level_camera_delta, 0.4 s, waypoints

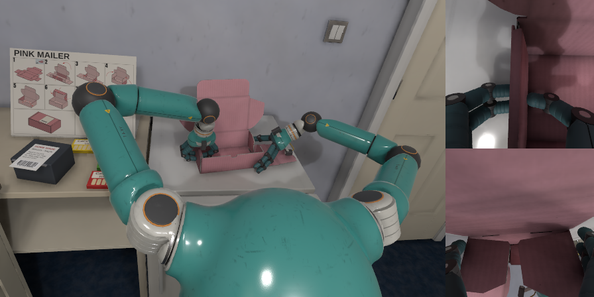R 172 603 889, -79 60 -9, 11 0 -99, 126, tips 0 -85 139, 12 87 139, -12 87 138. L -20 609 846, -8 94 33, 97 -1 24, 14, tips 0 17 130, 12 -15 129, -12 -15 128. Base. Camera 627, 6 55 83, 99 -11 0

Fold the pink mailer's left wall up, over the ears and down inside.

R508498509500491500500t500490493i500507495m500506495 L500501500500500500486t500497499i500505499m500504499 B500500500
